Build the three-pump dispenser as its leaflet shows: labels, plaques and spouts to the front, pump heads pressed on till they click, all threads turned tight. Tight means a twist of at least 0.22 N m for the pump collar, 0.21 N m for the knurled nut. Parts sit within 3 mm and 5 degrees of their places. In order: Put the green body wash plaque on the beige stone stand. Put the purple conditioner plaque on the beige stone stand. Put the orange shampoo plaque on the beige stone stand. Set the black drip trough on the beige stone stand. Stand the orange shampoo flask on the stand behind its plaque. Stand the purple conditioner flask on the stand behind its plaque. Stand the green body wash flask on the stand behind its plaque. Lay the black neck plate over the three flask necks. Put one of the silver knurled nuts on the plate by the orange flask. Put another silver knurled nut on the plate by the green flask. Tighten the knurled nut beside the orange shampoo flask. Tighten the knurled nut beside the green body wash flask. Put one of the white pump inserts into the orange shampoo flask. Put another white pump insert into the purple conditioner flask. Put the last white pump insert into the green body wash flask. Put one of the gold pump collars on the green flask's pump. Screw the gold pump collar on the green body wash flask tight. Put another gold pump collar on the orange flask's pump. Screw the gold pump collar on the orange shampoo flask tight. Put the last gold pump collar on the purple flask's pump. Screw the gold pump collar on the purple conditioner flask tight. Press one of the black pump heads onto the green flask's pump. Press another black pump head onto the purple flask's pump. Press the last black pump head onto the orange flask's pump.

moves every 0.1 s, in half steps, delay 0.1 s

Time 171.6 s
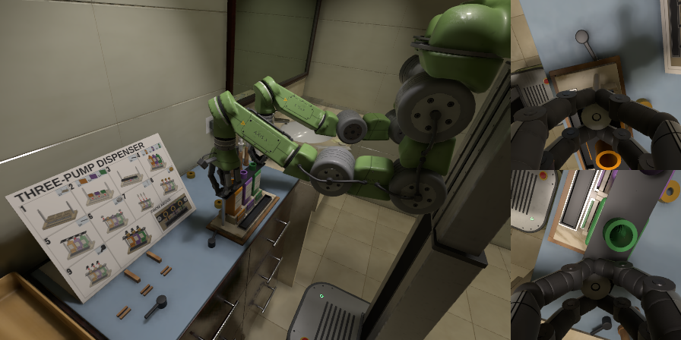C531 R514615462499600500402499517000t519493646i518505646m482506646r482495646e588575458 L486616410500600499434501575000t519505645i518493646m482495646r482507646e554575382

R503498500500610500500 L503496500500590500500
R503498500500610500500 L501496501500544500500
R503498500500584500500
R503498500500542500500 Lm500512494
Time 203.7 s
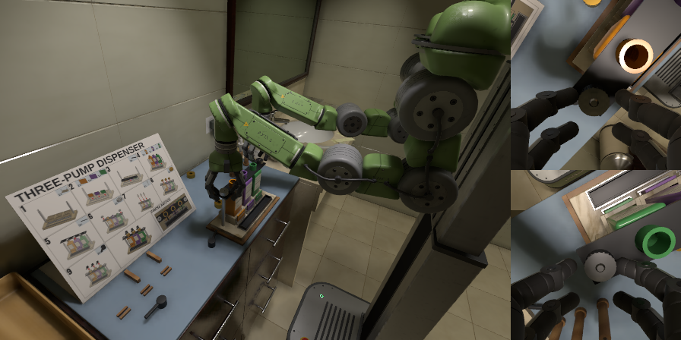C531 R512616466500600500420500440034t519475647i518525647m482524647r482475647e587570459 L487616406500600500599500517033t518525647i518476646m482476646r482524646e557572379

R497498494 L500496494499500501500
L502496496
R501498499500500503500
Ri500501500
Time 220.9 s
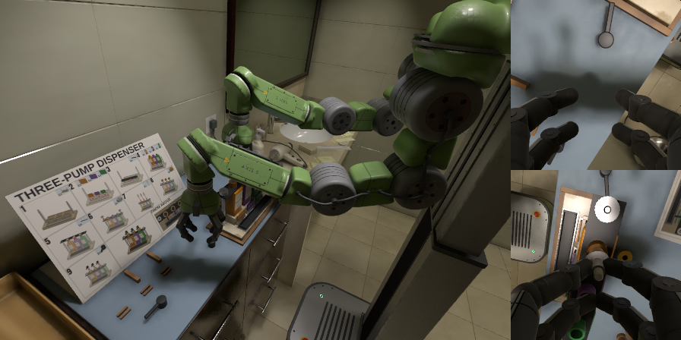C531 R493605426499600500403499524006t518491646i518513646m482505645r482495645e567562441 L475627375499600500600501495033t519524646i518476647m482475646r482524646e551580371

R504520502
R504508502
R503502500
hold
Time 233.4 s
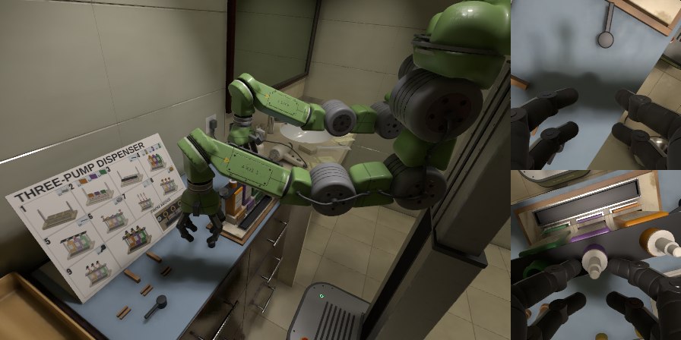C531 R496610439500600500432499427024t518479646i518519647m482518647r482481647e571565448 L475627375499600500600501495033t519524646i518476647m482475646r482524646e551580371

R502436509500504500500
R505426536503508500500
R508434568504512502500
R507456594506514503500
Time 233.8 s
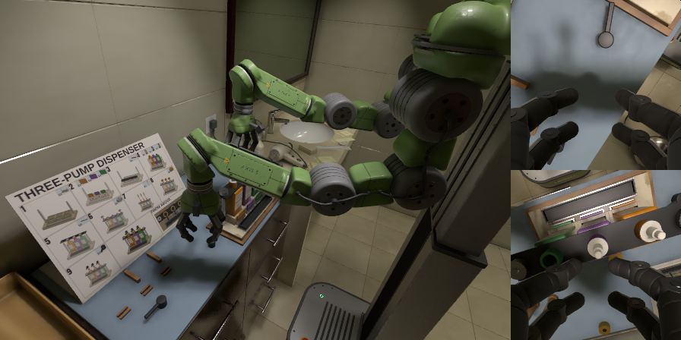C531 R496599443499600500429500429023t518480647i518519646m482519647r482481647e571558449 L475627375500600500600500495033t519524646i518476647m482475646r482524646e551580371

R508482607506516503500e504486543
R509500611507516502500e504496545
R509504611506514503500e502504547
R509508611506514503500e501508545
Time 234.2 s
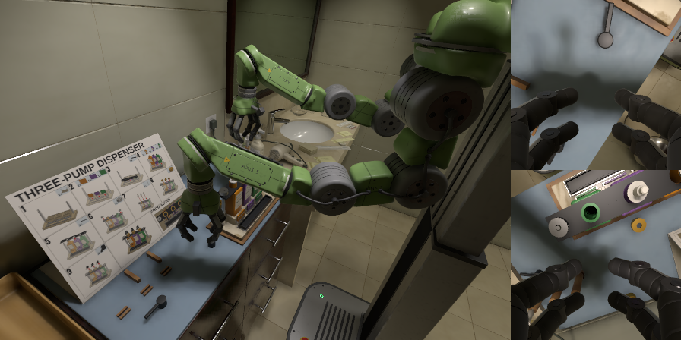C531 R497594465497600504422501438023t518480647i518520646m482519647r482481647e572555458 L475627375500600500600500495033t519524646i518476647m482475646r482524646e551580371

R509508611506514503500e501506545
R509510611506514503500
R509510611507514505500
R509512611507516505500
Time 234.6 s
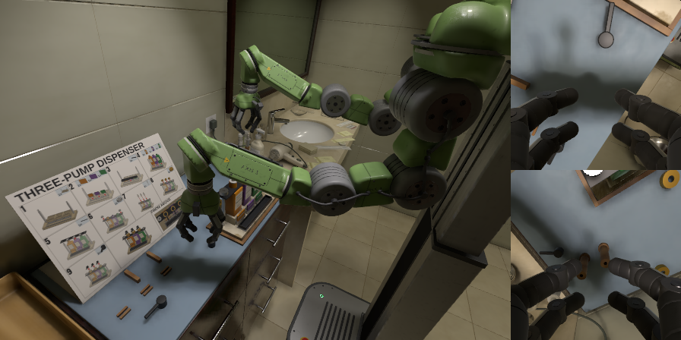C531 R498596489496600508415501447023t518480647i518520646m482519647r482481647e573557468 L475627375499600500600501495033t519524646i518476647m482475646r482524646e551580370

R508512609507516505500
R509516608507514505500
R508522601504514504500
R508538577504512504500
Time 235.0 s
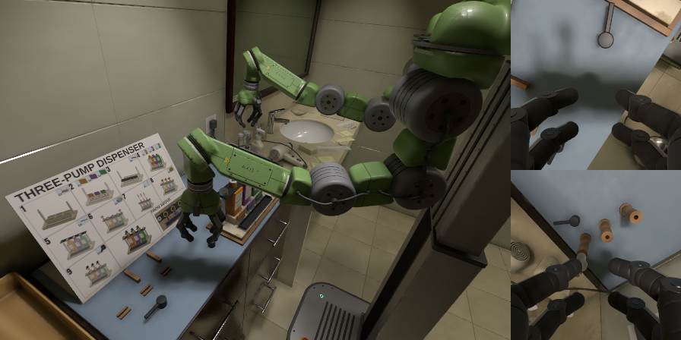C531 R499599513495599513410501456023t518480647i518520646m482519647r482481647e572559478 L475627375499600500600501495033t519524646i518476647m482475646r482524646e551580370

R505548547504508504500
R505536520503504503500
hold
hold
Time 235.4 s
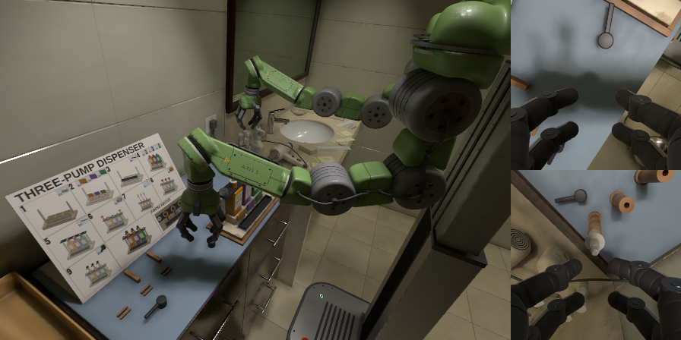C531 R499608525493599515407499463023t518480647i518520646m482519647r482481647e572563484 L475627375499600500600501495033t519524646i518476647m482475646r482524646e551580370

hold
hold
hold
R504522499501502499500
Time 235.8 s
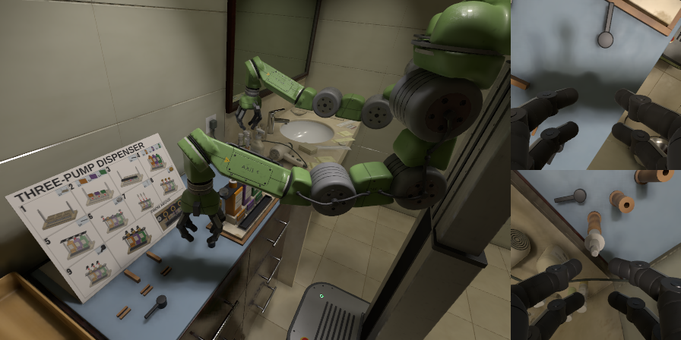C531 R499608525493599515407499463023t518480647i518520646m482519647r482481647e572563483 L475627375499600500600501495033t519524646i518476647m482475646r482524646e551580370

R504542496
R504548496
R503538500501500501500
R503522500
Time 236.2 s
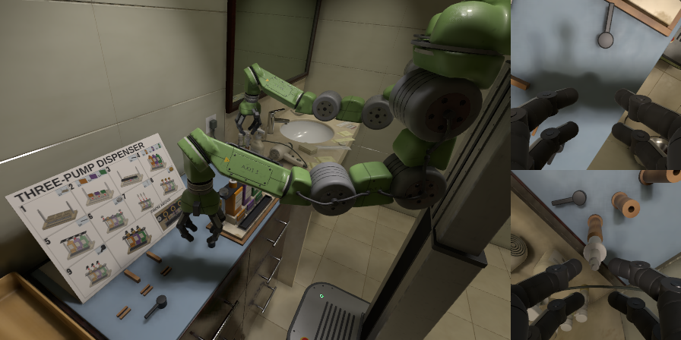C531 R500615524494599516407500463023t518480647i518520646m482519647r482481647e573567483 L475627375499600500600501495033t519524646i518476647m482475646r482524646e551580370

hold
hold
hold
Rt500505500i500496500m500495500r500505500
hold
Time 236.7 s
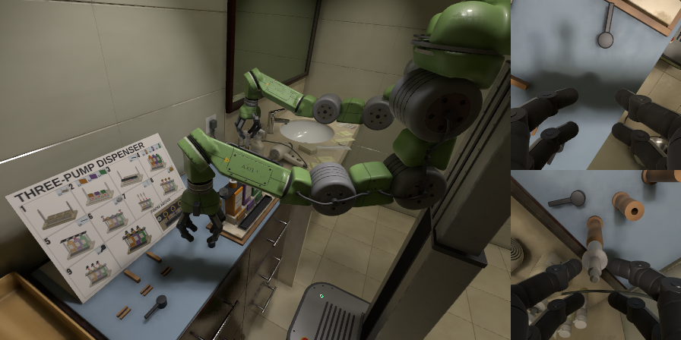C531 R500618524493598516407500463023t518480647i518520646m482519647r482481647e573569482 L475627375499600500600501495033t519524646i518476647m482475646r482524646e551580370

Rt500505500i500496500m500494500r500506500
Rt500505500i500496500m500494500r500506500
Rt500505500i500496500m500494500r500506500
Rt500505500i500496500m500494500r500506500
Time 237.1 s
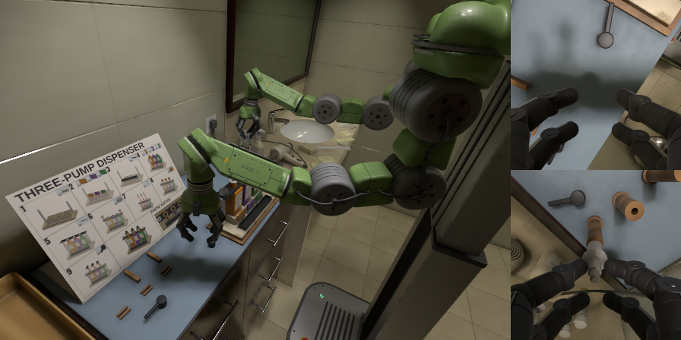C531 R500618524494598516407500463013t518486647i518515646m482513647r482487647e573569482 L475627375499600500600501495033t519524646i518476647m482475646r482524646e551580370

Rt500501500i500501500m500494500r500506500
Rm500494500r500506500
Rt500507497i500490496m500491496r500508496
Rt500514494i500480492m500484491r500516491
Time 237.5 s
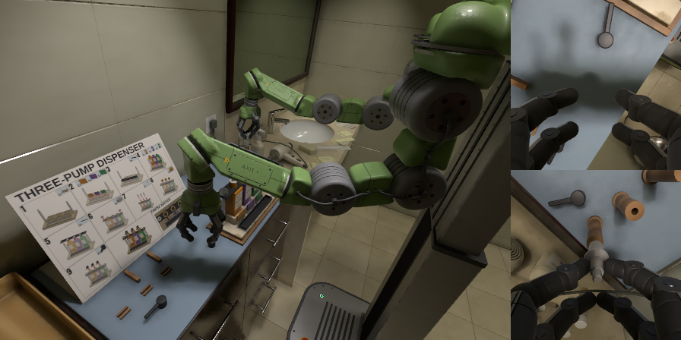C531 R500618524494598516407500463011t518488647i518515647m482507647r482493647e573569482 L475627375499600500600501495033t519524646i518476647m482475646r482524646e551580370

Rt500518491i500474488m500477486r500522486
Ri500476488m500479487
R503482500t500518491i500476488m500478487r500522487
R503452500e494468503 Le497502500
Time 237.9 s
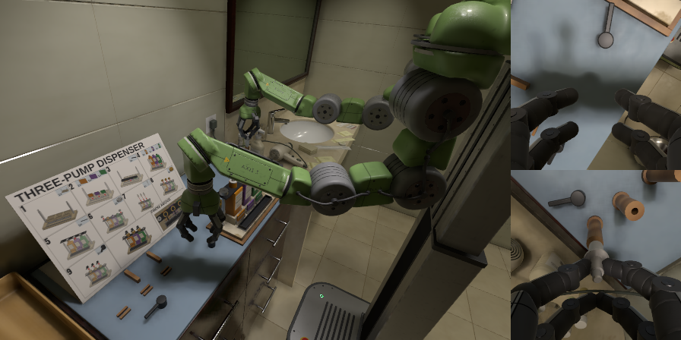C531 R500618524494598516407500463006t518490646i518512646m482505646r482495646e573569482 L475627375499600500600501495033t519524646i518476647m482475646r482524646e551580370

R503424500
R503406500 L503498500
R503396497
R503390494500498500500
